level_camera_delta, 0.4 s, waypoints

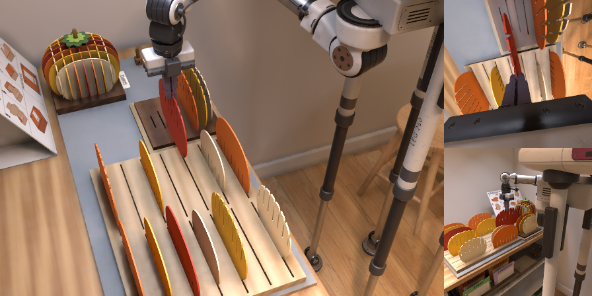R -117 797 1026, 0 100 0, 93 1 36, 2. Base. Camera 1016, 0 69 72, 100 -1 0

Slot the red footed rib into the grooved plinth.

R498515599500500500498 B500500500
